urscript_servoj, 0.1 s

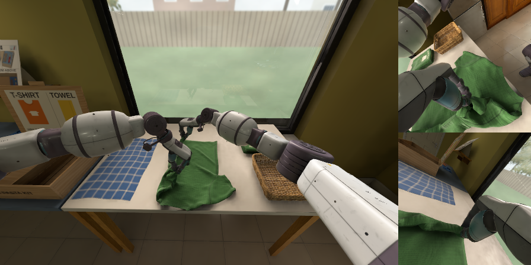R joints 100 18 -75 60 96 -41 -34, 939 100 61, 13 24 -96, 46 85 27, 0, tips 19 50 154, 25 66 155, 6 60 154. L joints 109 47 -89 107 95 -63 -32, 651 99 81, -1 18 -98, -3 98 18, 0, tips 22 -47 154, 34 -61 155, 6 -59 154. Torso joints 413. Base. Head 0 35. Camera 232 0 582, 82 0 -57, 0 -100 0
servoj([1.7388, 0.3065, -1.3046, 1.0531, 1.6694, -0.7099, -0.5873]) # right
rq_move(255) # right
set_thumb([0.019, 0.050, 0.154]) # right
set_index([0.025, 0.066, 0.155]) # right
set_middle([0.006, 0.060, 0.154]) # right
servoj([1.9029, 0.8243, -1.5452, 1.8754, 1.6660, -1.1071, -0.5510]) # left
rq_move(255) # left
set_thumb([0.022, -0.047, 0.154]) # left
set_index([0.034, -0.061, 0.155]) # left
set_middle([0.006, -0.059, 0.154]) # left
set_torso([0.413])
set_base([0.000, 0.000, 0.0000])
set_head([-0.0002, 0.6093])

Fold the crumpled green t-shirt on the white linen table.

servoj([1.7077, 0.3256, -1.2748, 1.0652, 1.6928, -0.6920, -0.6302]) # right
set_thumb([0.025, 0.079, 0.141]) # right
set_index([0.028, 0.046, 0.147]) # right
set_middle([0.007, 0.052, 0.150]) # right
servoj([1.8944, 0.7944, -1.5615, 1.8695, 1.6261, -1.1076, -0.5192]) # left
set_thumb([0.024, -0.075, 0.142]) # left
set_index([0.028, -0.044, 0.147]) # left
set_middle([0.007, -0.052, 0.150]) # left
set_base([0.000, 0.000, -0.0001])
